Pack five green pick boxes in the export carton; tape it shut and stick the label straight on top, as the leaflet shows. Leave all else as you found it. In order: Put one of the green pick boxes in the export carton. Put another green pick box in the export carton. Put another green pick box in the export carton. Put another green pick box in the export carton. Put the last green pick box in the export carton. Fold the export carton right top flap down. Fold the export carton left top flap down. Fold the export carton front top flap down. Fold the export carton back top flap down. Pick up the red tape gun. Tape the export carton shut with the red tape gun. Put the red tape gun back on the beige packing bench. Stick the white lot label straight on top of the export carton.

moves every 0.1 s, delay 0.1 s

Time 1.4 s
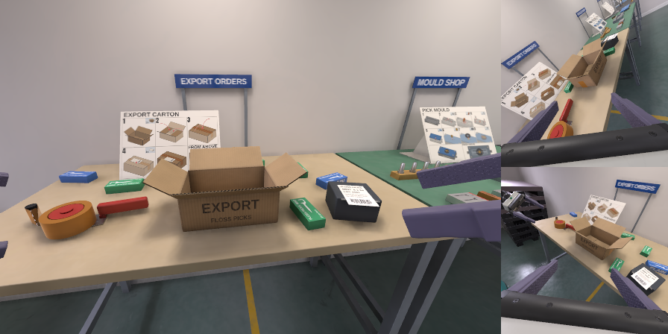C522 R550532302436552556567503574128e641545230 L409547315555541572559542431128e372581224 E498522

hold
R500498500 L500498500
R500494500e500494500 L500494500e500494500
R500489500e500487498 L500489500e500488500
R500483500e500482498 L500483500e501483500
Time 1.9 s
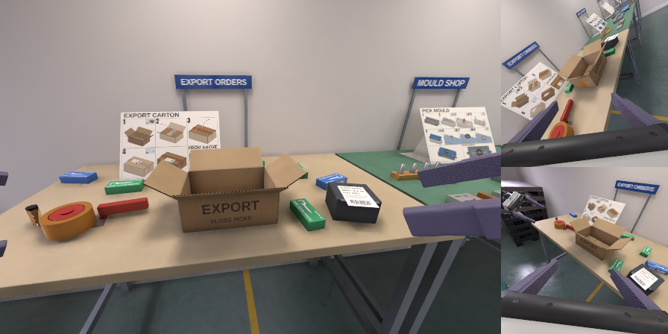C522 R550532302436552556567503574128e641545230 L409546315555541572559542431128e372581224 E498522

R500479500e500480503 L500479500e500479500
R500474500e499481509 L500474500e498475501
R500475500e499482509 L500475500e498475501
R500480500e500481502 L500480500e500480500
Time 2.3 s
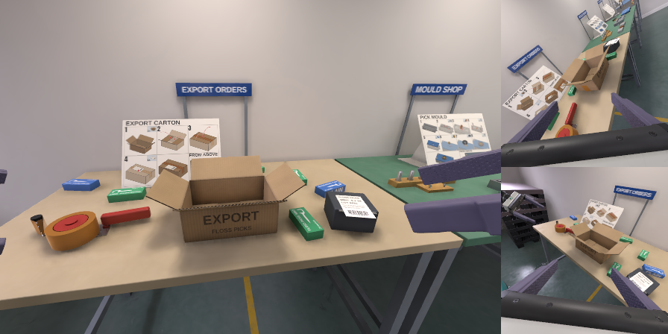C522 R550530302436552556567503574128e641546232 L409545315555541572559542431128e372581225 E498522

R500481500e500480499 L500481500e501482500
R500480500e500480500 L500480500e500480500
R500479500e500480501 L500479500e500479500
R500480500e500479498 L500480500e500480500
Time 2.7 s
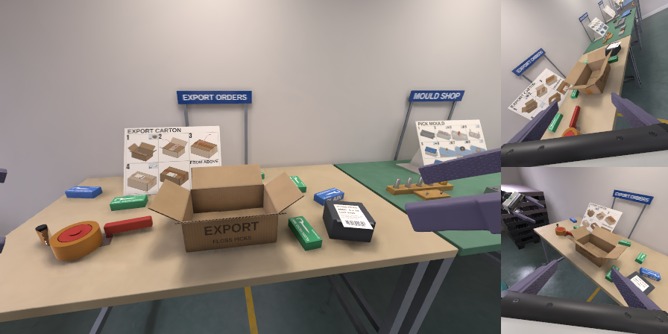C522 R550530302436552556567503574128e641545233 L409545315555541572559542431128e371579225 E498522

R500481500e500479498 L500480500e500480500
R500479500e500480501 L500480500e500480500
R500479500e500480502 L500480500e500480500
R500480500e500480500 L500480500e500480500
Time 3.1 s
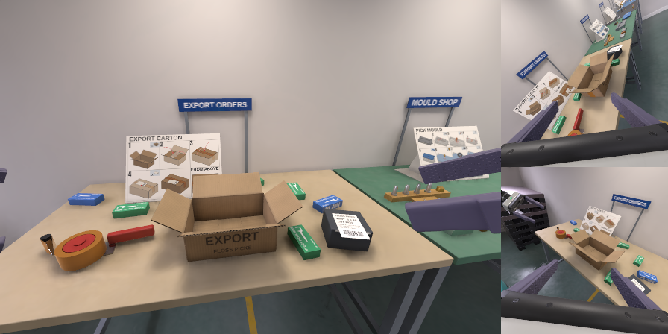C522 R550530302436552556567503574128e641546233 L409545315555541572559542431128e371580225 E498522

R500481500e500480499 L500480500e500481500
R500482500e500480498 L500481500e501482500
R500481500e500480499 L500481500e500481500
R499480500e500480500 L500481500e500481500
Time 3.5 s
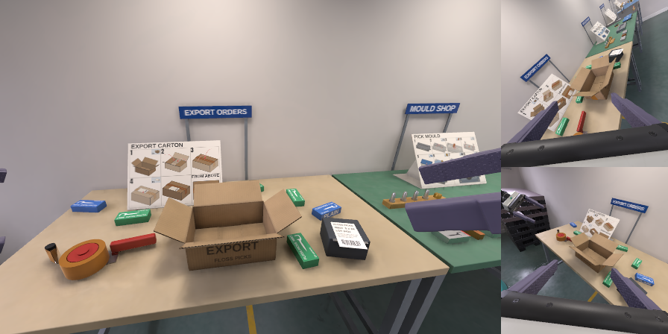C522 R550531302436552556567503574128e641546233 L409545315555541572559542431128e372580225 E498522

R500480500e500479499 L500481500e500481500
R500484500e500479494 L500484500e501483499
R500489500e501480488 L500488500e503488499
R500494500e500488491
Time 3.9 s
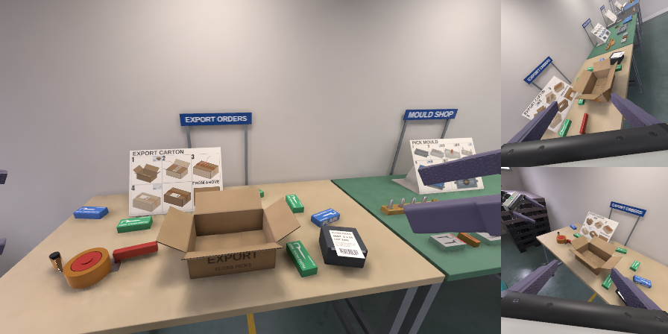C522 R550531302436552556567503574128e641546232 L409546315555541572559542431128e372581224 E498522

L500499500
hold
hold
hold
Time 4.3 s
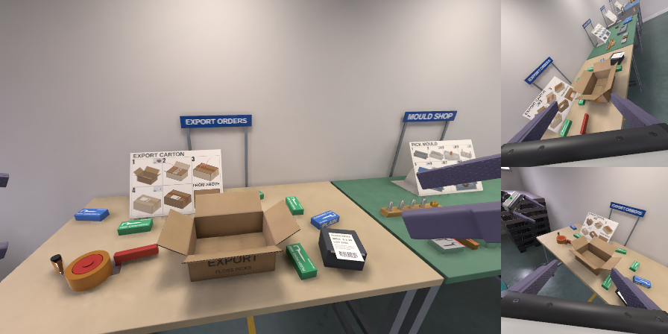C522 R550532302436552556567503574128e641545230 L409547315555541572559542431128e372581224 E498522

E501504
E508522
E516546
R500500500 E522563
E520559
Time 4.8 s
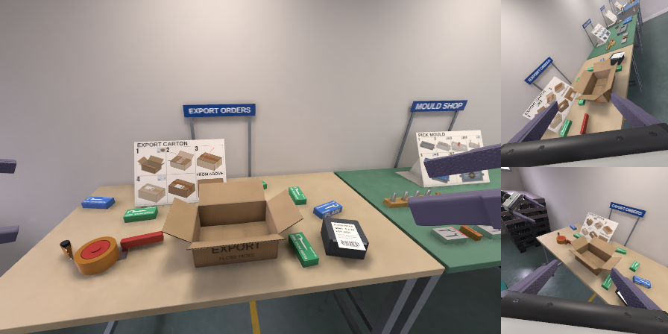C526 R552531301437552558570503572128e641543226 L411545318557541571557542429128e372580228 E500526

hold
hold
hold
hold
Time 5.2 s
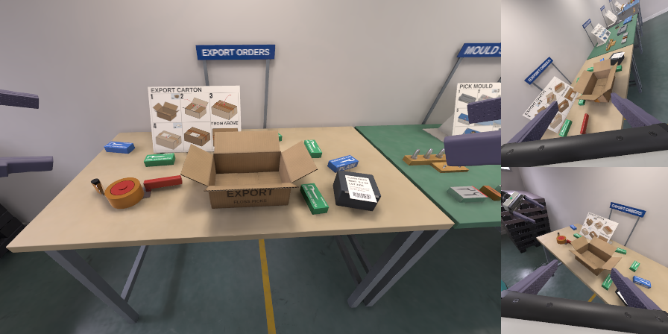C538 R557526298442552562574503567128e640539217 L418541325562541567552542426128e373575238 E504538

hold
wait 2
R501520516496504498460 L487510523492493494476
R501541532492508496460 L477520546484487488500
R500549539491509495460e499513541 L481530555480486487500
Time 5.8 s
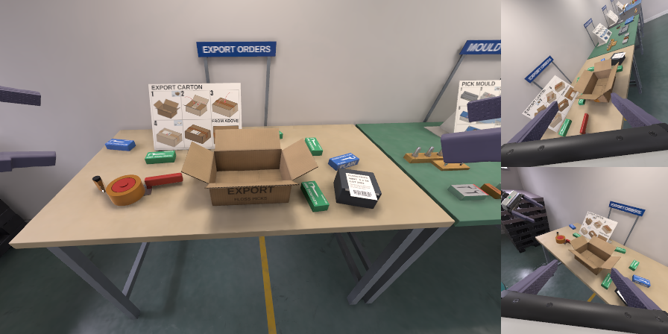C538 R557529300444554563576504565128e640539220 L416542329561542567556537426128e372574239 E504538

R501546535492508495500e496515540 L490532551480487489500e487455504
R502532523494506497464 L496523534487491493500e490458501
R502517512497504498500 L500513519493495497500
R501510507498503498500 L504509512496497499500e497476502
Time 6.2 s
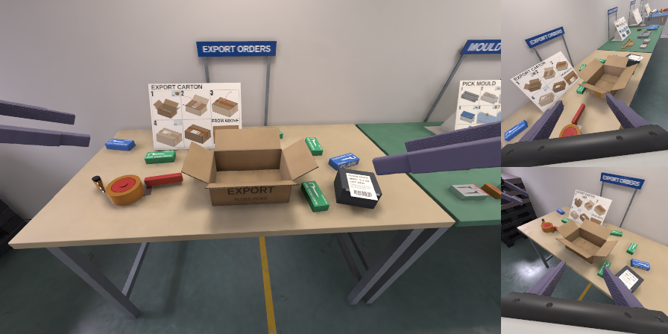C538 R557548314454565561583507556086e639544234 L411554348557551564572507431104e367556239 E504538

R500510507 L503508510496497499500e499484504
R500510509498502499500 L502508510496497499500e500494506
R500510508498502499500 L502507511496497499500e502503511
R501510508498502499500 L503508511496498499500e505513518
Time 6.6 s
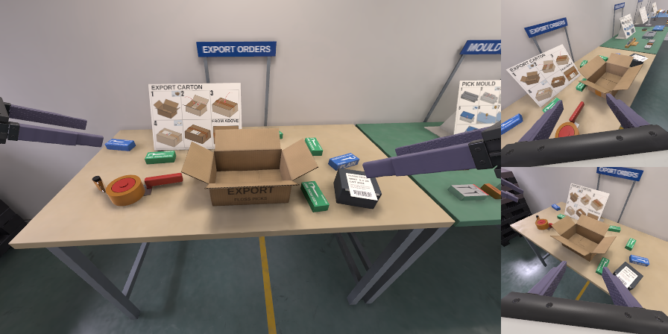C538 R558552318457567560585506553086e638546239 L412558353555555563575501433104e366548241 E504538

R501510507498502499500 L504508510495499499500e506514518
R500510507498502499500 L504509510495498499500e507514519
R500517513497504498500 L510514516492497500500e513519531
R501531524495506497500 L520524528486495502500e525521552
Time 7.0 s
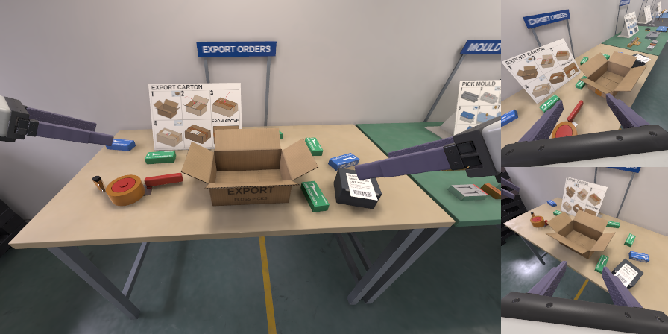C538 R558557321460570559586507550086e637547242 L413562358555558560576495436104e369554249 E504538

R502542532492507496500 L530530537481493505500
R502546535491508495500 L537530538479492511500
R502547535491509495500 L537525534480490517500
R502547534491510495500 L532516530484488522500
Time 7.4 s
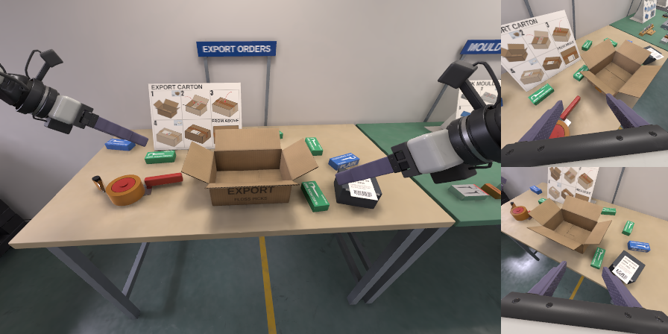C538 R558573333470578555591506540086e632553254 L425574371545576547582485445104e383559275 E504538

R502547535492510495500 L523509522488489521500
R502547535492509495500 L511503511494493513500
R501546535491509495500
R501546534491509494500
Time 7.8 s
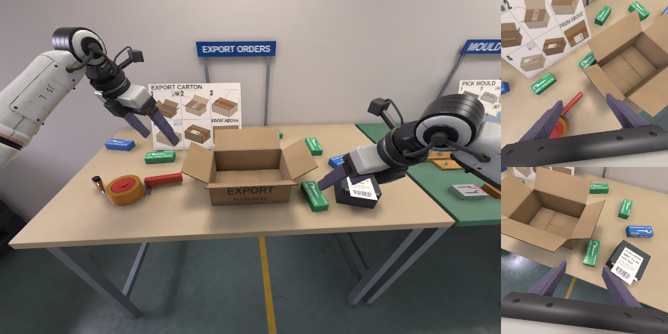C538 R559594349483587546596504526086e621560268 L435578381516592535591500459104e402550294 E504538

R501539529493508495500
R502521516
hold
hold
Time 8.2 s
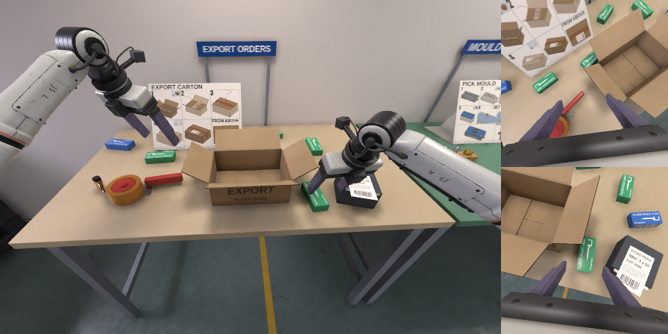C538 R559610360494592538599500516086e610563278 L435578381515592535592500460104e402550294 E504538

hold
R499515507
R498530512
R498536514
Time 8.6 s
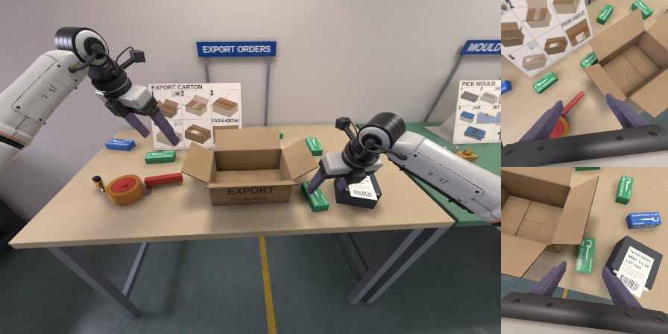C538 R559612361494592539599500516086e610564278 L435578381516592536592500460104e402550294 E504538

R498533514
R498530512
R499524510501500500460
R500514506
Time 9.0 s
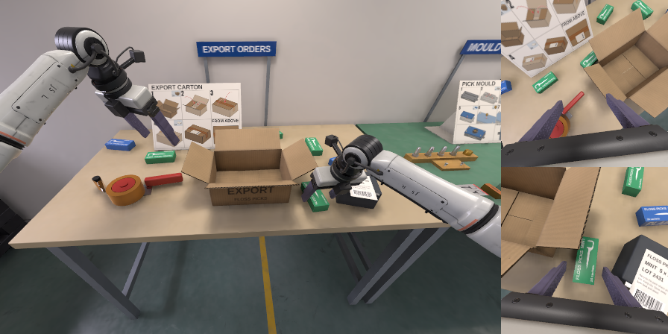C538 R558627367493592538599500516086e605570279 L435578381516592535592500460104e402550294 E504538

hold
hold
hold
hold
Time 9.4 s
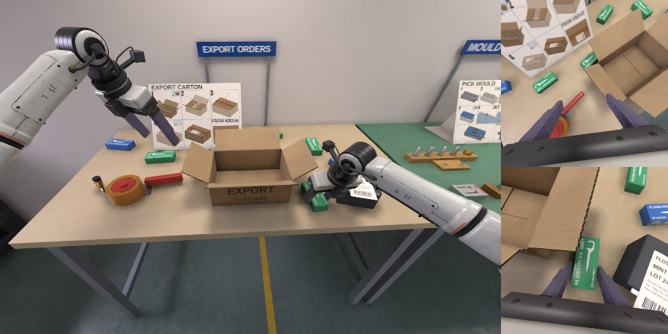C538 R558630369494592539599500516051e604571280 L435578381516592535592500460104e402550294 E504538

R501499498
R508492486
R515484473
R518478468
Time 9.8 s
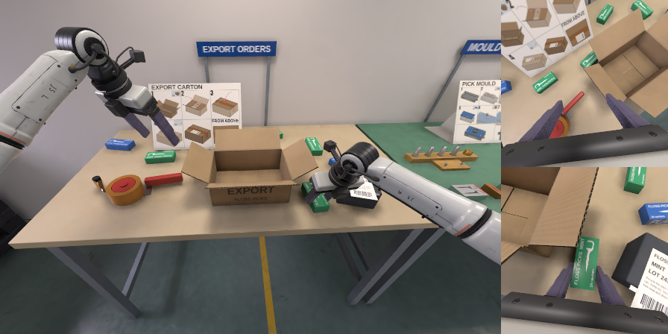C538 R560629366494592539599500516050e607571278 L435578381516592535592500460104e402550294 E504538

R516474471
R512464479
R507452487
R504444492
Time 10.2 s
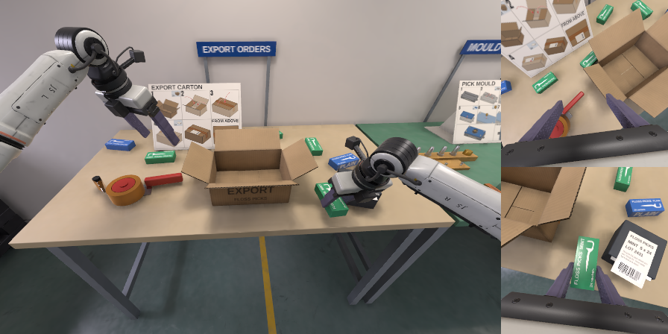C538 R566617354493592540599500516050e617567270 L435578381516592535592500460104e402550294 E504538

R503442494
R503444495
R504453494e501477505
R505485491
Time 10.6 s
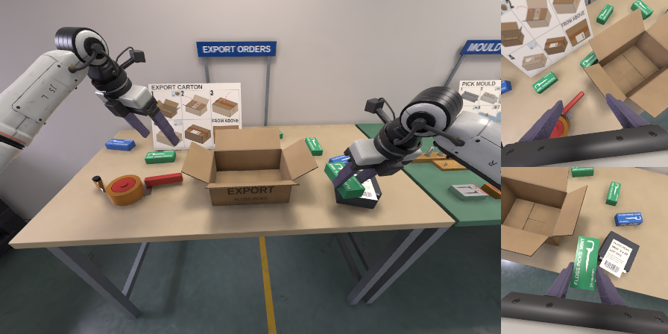C538 R568593351493592539599500516050e619557272 L435578381516592535592500460104e402550294 E504538

R507516489
R505521492
hold
hold
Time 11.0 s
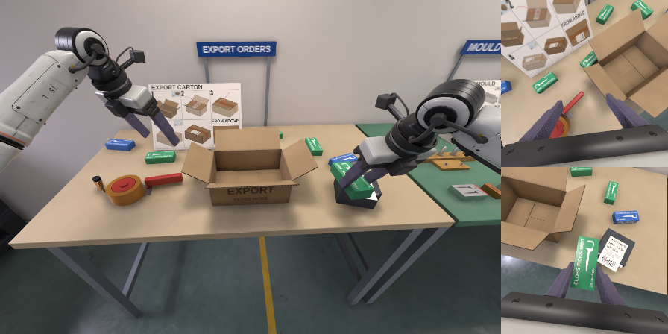C538 R570593347493592539599500516050e622556268 L435578381516592535592500460104e402550294 E504538

hold
hold
R500500500 B506500496
B516500490
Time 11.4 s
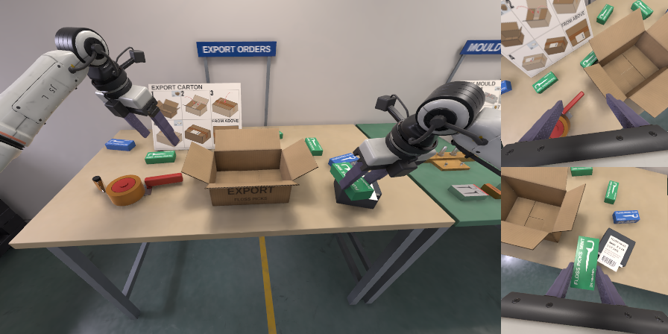C538 R570593347494592539599500516050e622556268 L435578381516592535592500460104e402550294 E504538

B528500483
B538499476
R501501501 L501501502 B547498470
L502500501 B554498465
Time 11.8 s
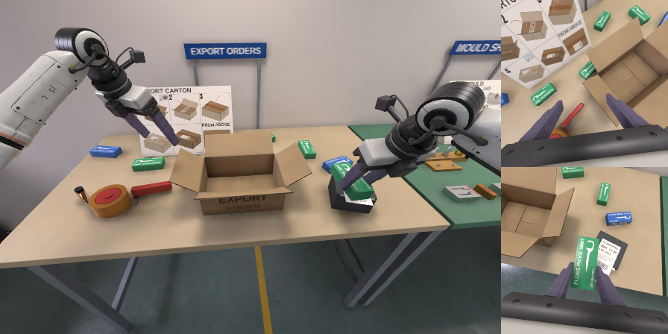C538 R570593347494592539599500516050e622556269 L435578381516592536592500460104e402550294 E504538

B560498461
B564498459
B566498458
R501501500 B565497458
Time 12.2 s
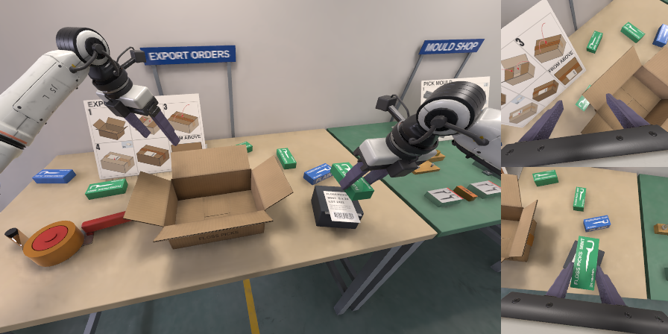C538 R570593347493592539599500516050e623556270 L435578381516592535592500460104e404550299 E504538

B563497459
B559498462
B553498466
B545499471
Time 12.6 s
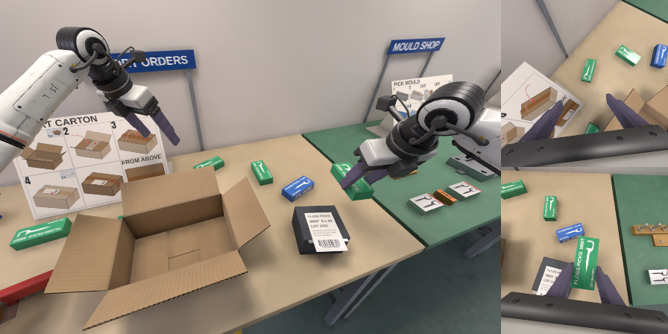C538 R570593347493592539599500516050e623556269 L435578381516592535592500460104e404550298 E504538

B536499476
B525500483
R499498499 L498499498 B514500491
R498498499
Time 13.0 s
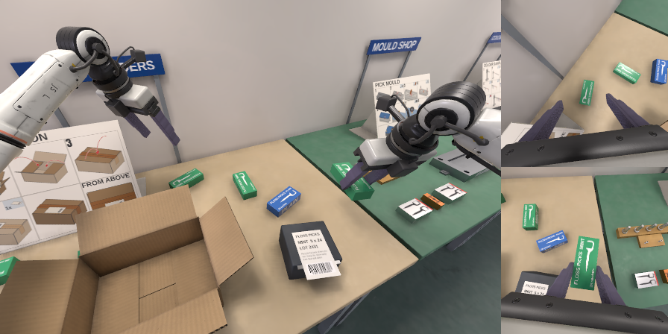C538 R570593347493592539599500516050e622556268 L435579381515592535592500460104e402550294 E504538

hold
hold
L501500501
hold
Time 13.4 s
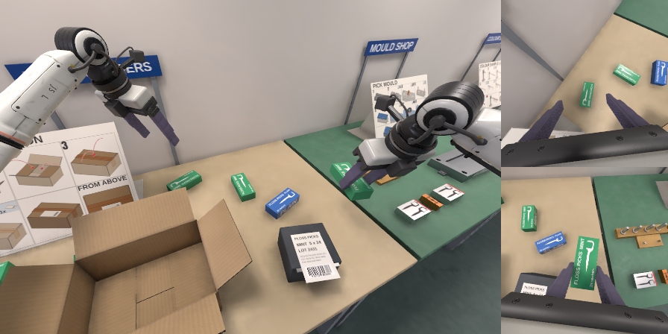C538 R570593347494592539599500516050e622556269 L435578381516592536592500460104e402550294 E504538

hold
hold
L504519506500506500482
L508539511500512500500
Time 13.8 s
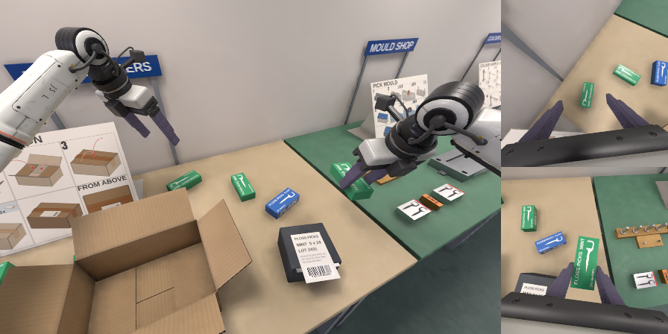C538 R570593347494592539599500516050e622556269 L435578381516592535592500460104e402550294 E504538

L509548513500514500500
L508545513501514500500
L508544513501514500500
L508542512500513500500
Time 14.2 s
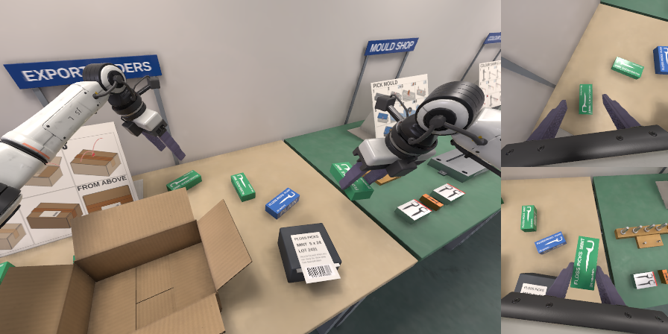C538 R570593347494592539599500516050e622556268 L439597386522592532582500443086e406556295 E504538

L505526508500507500500
L502508503501502500500
hold
hold
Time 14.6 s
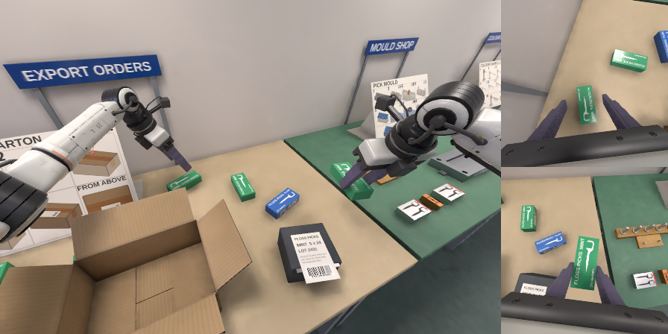C538 R570593347494592539599500516050e622556268 L441608390526592529574500433086e411558297 E504538

L499516500
L499533500
L499539499
L499536500
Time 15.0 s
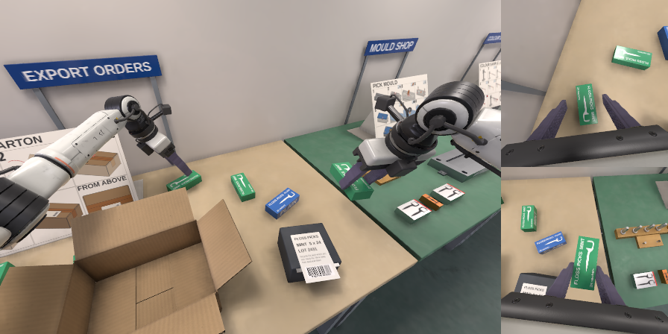C538 R570593347494592539599500516050e622556269 L441617390526592529574500433086e411563296 E504538

L499532500
L500527500500500500460
L500516500
L500505500
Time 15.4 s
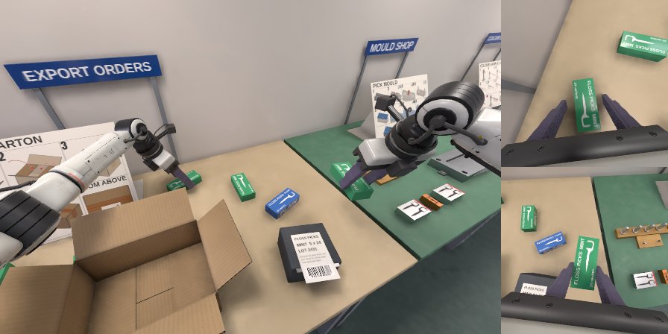C538 R570593347494592539599500516050e622556269 L440629390526592529574500433086e413567296 E504538

hold
hold
hold
L500497499
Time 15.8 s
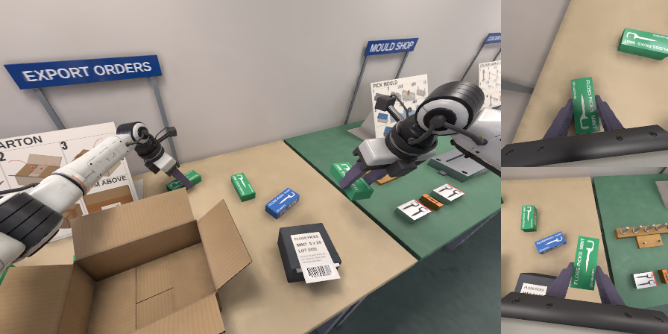C538 R570593347494592539599500516050e622556269 L440631390526592529574500433051e413567295 E504538

L500481494500499500500
L500464488499498499500
L499454478496495497500
L499451469494491496500e475492489
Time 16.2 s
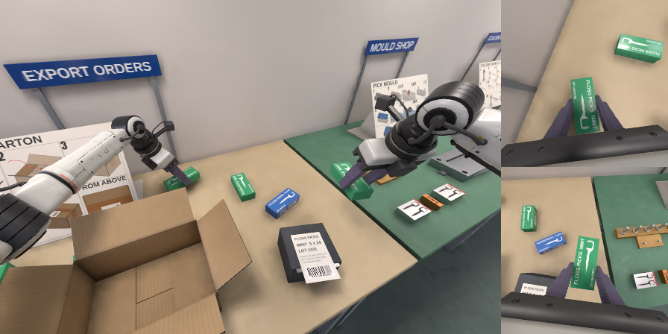C538 R570593347493592539599500516050e622556268 L440623387526592529575500434051e408566294 E504538

L499450465493489496500e477491489
L499450463492489495500e481488492
L499449462491489495500
L500451462492489496500
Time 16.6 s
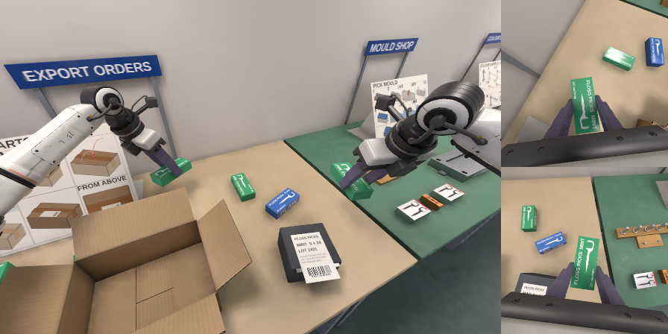C538 R570593347493592539599500516050e622556269 L440601373527593525584490447051e398562288 E504538

L502456461493489497500
L505463459495489498500
L510474457498490500500e481489485
L514485455501490502500e480489483
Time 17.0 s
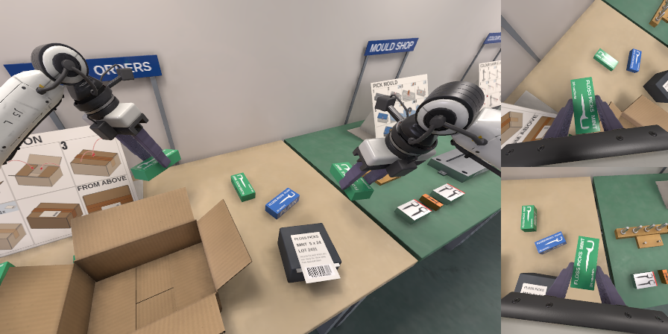C538 R570593347493592539599500516050e622556269 L441582356527594522591482464051e391557284 E504538

L519496452503490505500e486496486
L523504450506490507500e489496489
L524509450507490508500e494492495
L523510452507490507500e501487503
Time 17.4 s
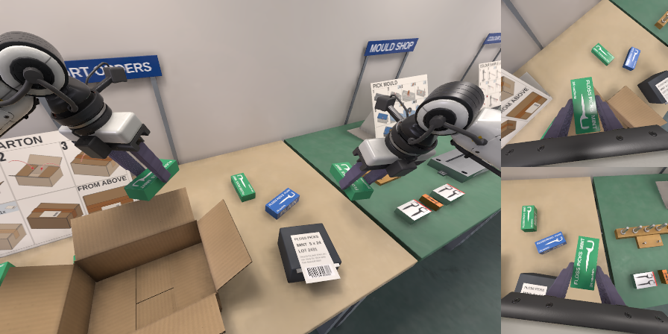C538 R570593347494592539599500516050e622556269 L448580335515594532597492478051e384554277 E504538

L515507470504494504500e503489505
L505503490
hold
L500500500
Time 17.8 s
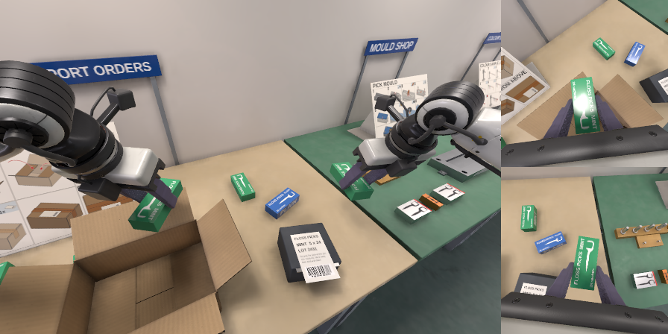C538 R570593347493592539599500516050e622556269 L454582322506592539599500486051e384550278 E504538

B500500501
B499500507
B499500519
R499500500 B500500534
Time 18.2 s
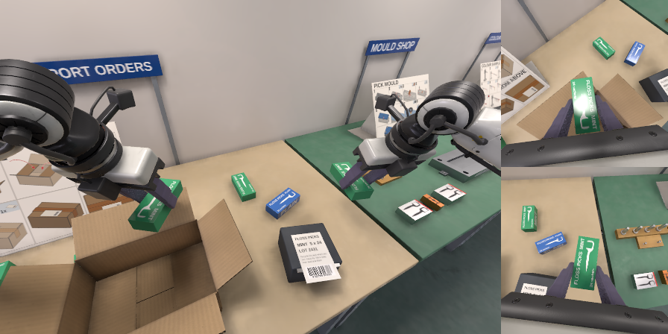C538 R570593347493592539599500516050e621556270 L454583322506592539599500486051e383550277 E504538

L499500500 B500500547
R498500501 B499500557
B499500565
L499499499 B499500570
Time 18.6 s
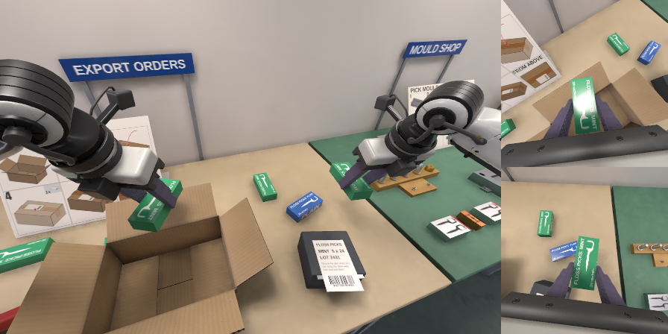C538 R570593347493592539599500516050e622556269 L454583322506592539599500486051e384550278 E504538

B499500573
B499500572
B500500569
L500500500500499501500 B500500563
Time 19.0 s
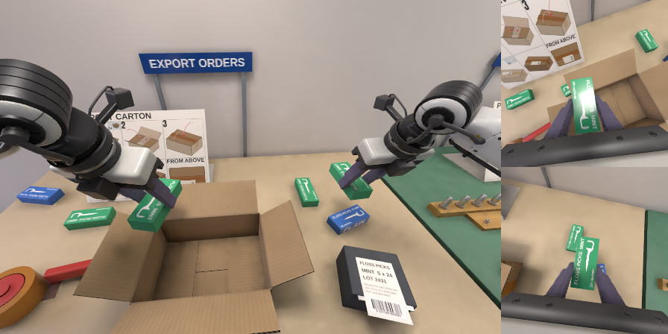C538 R570593348494592539599500516050e620556272 L454582322506592539599499486051e382550275 E504538

B499500555
L501500500 B499500544
B500500531
R501500500 L501500500 B500500517
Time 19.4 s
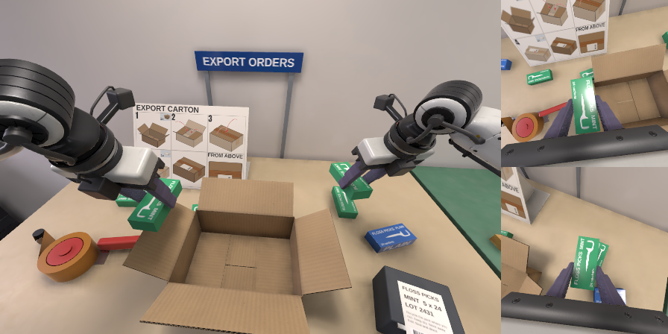C538 R570593348494592539599500516050e622556269 L454582322505592539599500487051e384550278 E504538

R502501500 L502500501499501500500
R502500499
L500500500500500500500
hold
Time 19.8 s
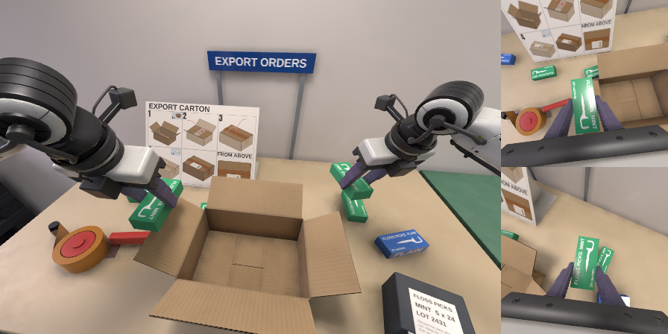C538 R570593347494592539599500516050e622556269 L455582322506592538599500486051e384550279 E504538

hold
hold
hold
L524512497489499492500
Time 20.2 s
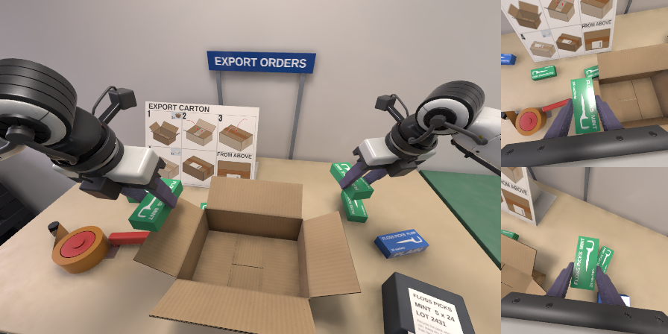C538 R570593347494592539599500516050e622556269 L454583322505592539599500486051e384550279 E504538

L548523494479498485500
L555524494479498485500
L550517495485498488500
L541506495496499495500
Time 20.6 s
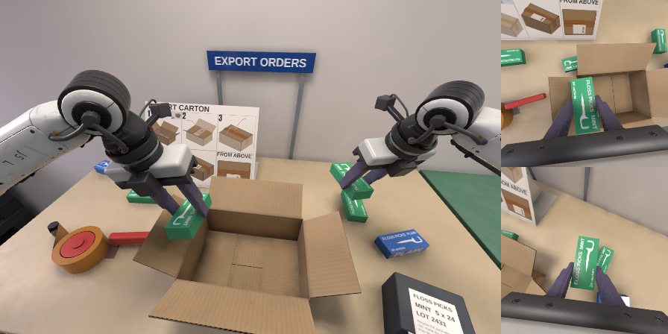C538 R570593347494592539599500516050e622556268 L473591320522597514597479492051e392556286 E504538

L534497497506500503500
L528492499515501510500e530477523
L523493500519502514500e531464522
L519503500516502512500e529471517
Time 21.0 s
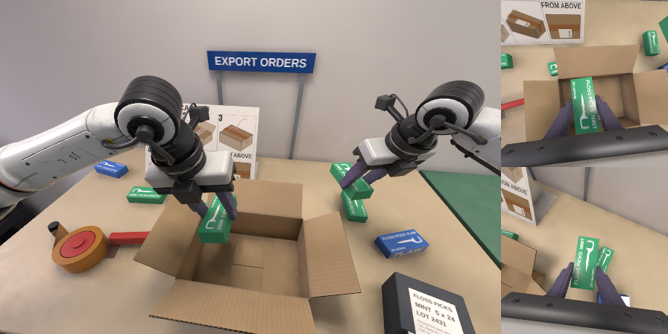C538 R570593347494592539599500516050e622556269 L487590319515596526599488490051e405553295 E504538

L518518500511502508500e527491512
L517534500506501504500
L517543499
L517548498
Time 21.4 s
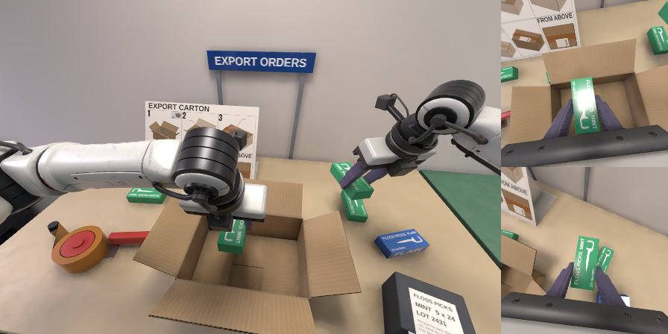C538 R570593347494592539599500516050e622556269 L495600319504592539599501487051e417548301 E504538

L517549498
L512547499
L505542499
L501533499
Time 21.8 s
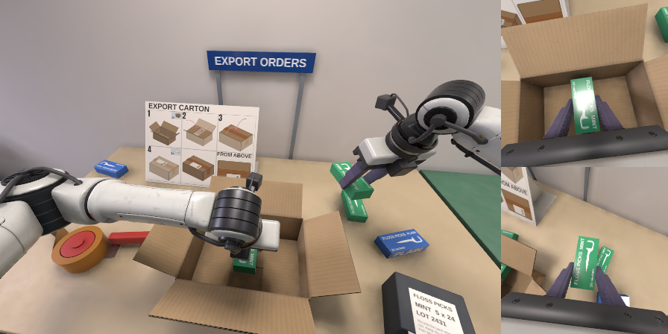C538 R570593347494592539599500516050e622556269 L501623319505592539599501487051e423562301 E504538

L500523500500500499511
L500512500500500500500
hold
hold
